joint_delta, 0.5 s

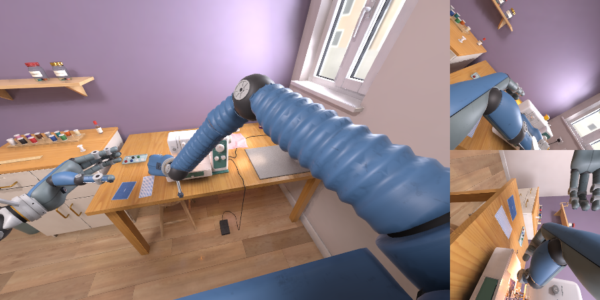R joints 103 -13 35 81 10 41 -104, 813 175 881, 80 -19 -58, 26 97 4, 15, tips 27 46 198, 28 103 200, 11 70 120, -19 65 107. L joints 129 68 6 113 82 -46 -88, 631 342 1087, 25 -97 -3, -97 -25 4, 154, tips 26 17 196, 37 -167 198, 7 -168 200, -22 -169 194. Torso joints 315. Camera 107 -11 1493, 78 -17 -60, -20 -98 1

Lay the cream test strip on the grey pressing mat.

R451500490461452504521499t500500500i500500500m500500500r500500500 L498499501499499498501500
